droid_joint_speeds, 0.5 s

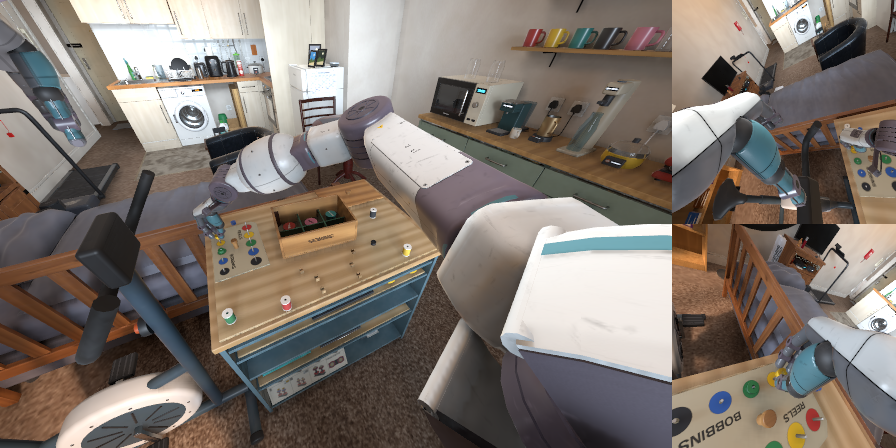R joints 117 37 -117 75 85 -31 23, 914 -207 63, -1 0 -100, 92 38 -1, 11, tips 22 43 153, 34 75 155, 9 74 155. L joints 108 11 -47 83 41 -109 47, 832 -41 491, 0 0 -100, -100 0 0, 119, tips 22 14 152, 30 -130 154, 6 -130 154. Torso joints 471. Camera 180 -62 621, 52 -56 -64, -73 -68 0

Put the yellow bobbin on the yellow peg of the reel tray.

[-0.01, 0.00, 0.00, 0.00, 0.00, 0.01, -0.01, 1.00, 0.000, 0.000, 0.000, 0.000, 0.000, 0.000, 0.000, 0.000, 0.000, 0.00, 0.00, 0.00, 0.00, 0.00, 0.00, 0.00, 0.00, 0.000, 0.000, 0.000, 0.000, 0.000, 0.000, 0.000, 0.000, 0.000, 0.000]
